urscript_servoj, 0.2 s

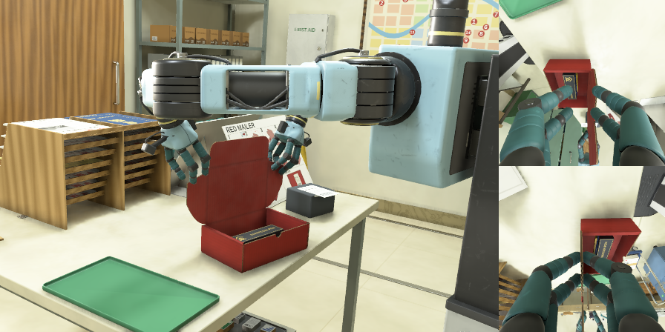R joints 58 38 -56 85 85 -81 -140, 539 -122 190, 3 47 -88, -100 5 0, 0, tips 19 -7 130, 19 6 131, -19 6 131, -19 -6 131. L joints 87 52 -92 86 111 -74 -153, 526 194 226, -3 -42 -91, 100 -5 0, 26, tips 18 22 131, 19 -21 131, -19 -21 131, -19 21 131. Torso joints 771. Base. Camera -336 911 516, 67 -70 -23, -72 -70 5
servoj([1.0072, 0.6666, -0.9791, 1.4757, 1.4877, -1.4076, -2.4497]) # right
rq_move(255) # right
set_thumb([0.019, -0.007, 0.130]) # right
set_index([0.019, 0.006, 0.131]) # right
set_middle([-0.019, 0.006, 0.131]) # right
set_ring([-0.019, -0.006, 0.131]) # right
servoj([1.5264, 0.8999, -1.6077, 1.4941, 1.9381, -1.2847, -2.6713]) # left
rq_move(195) # left
set_thumb([0.018, 0.022, 0.131]) # left
set_index([0.019, -0.021, 0.131]) # left
set_middle([-0.019, -0.021, 0.131]) # left
set_ring([-0.019, 0.021, 0.131]) # left
set_torso([0.771])
set_base([0.000, 0.000, 0.0000])

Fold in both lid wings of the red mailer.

servoj([1.0152, 0.6712, -0.9924, 1.4776, 1.4952, -1.4009, -2.4482]) # right
set_thumb([0.019, 0.011, 0.120]) # right
set_index([0.019, -0.024, 0.111]) # right
set_middle([-0.019, -0.021, 0.112]) # right
set_ring([-0.019, 0.024, 0.111]) # right
servoj([1.5276, 0.8004, -1.6447, 1.3250, 2.0146, -1.2570, -2.7654]) # left
rq_move(216) # left
set_thumb([0.018, 0.019, 0.130]) # left
set_index([0.019, -0.017, 0.130]) # left
set_middle([-0.019, -0.017, 0.130]) # left
set_ring([-0.019, 0.016, 0.130]) # left
set_base([0.000, 0.000, 0.0001])
